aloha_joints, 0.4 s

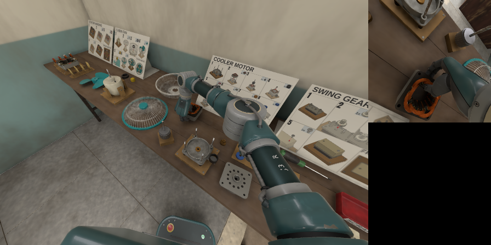R joints 82 -9 -94 34 97 -86 -118, 632 95 32, 43 -15 -89, -83 31 -46, 21, tips 15 30 124, 24 66 125, 7 66 125, -10 40 61, -21 40 55. Torso joints 648. Base. Camera 131 16 565, 63 13 -76, 20 -98 0
[1.436, -0.150, -1.647, 0.593, 1.692, -1.499, -2.057, 0.22, 0.015, 0.030, 0.124, 0.024, 0.066, 0.125, 0.007, 0.066, 0.125, -0.010, 0.040, 0.061, -0.021, 0.040, 0.055, 0.648, 0.000, 0.000, 0.000]

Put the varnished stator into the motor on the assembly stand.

[1.464, -0.123, -1.637, 0.660, 1.686, -1.512, -2.011, 0.06, 0.019, 0.063, 0.109, 0.021, 0.048, 0.119, 0.006, 0.048, 0.117, -0.010, 0.040, 0.058, -0.021, 0.041, 0.052, 0.648, 0.000, 0.000, 0.000]
